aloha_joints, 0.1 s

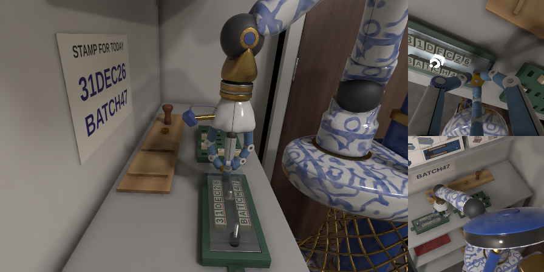R joints -62 25 -41 112 21 51 108, 427 196 56, 0 0 -100, -13 -99 0, 19, tips 0 -17 145, 18 8 146, -13 10 145. Torso joints 479. Base. Camera 492 611 307, -3 -91 -40, -100 0 5
[-1.085, 0.430, -0.723, 1.949, 0.365, 0.889, 1.879, 0.13, 0.000, -0.017, 0.145, 0.018, 0.008, 0.146, -0.013, 0.010, 0.145, 0.479, 0.000, 0.000, 0.000]

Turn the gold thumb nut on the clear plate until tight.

[-1.083, 0.431, -0.723, 1.946, 0.363, 0.890, 1.876, 0.03, 0.001, 0.002, 0.134, -0.012, -0.004, 0.127, 0.009, -0.006, 0.130, 0.479, 0.000, 0.000, 0.000]
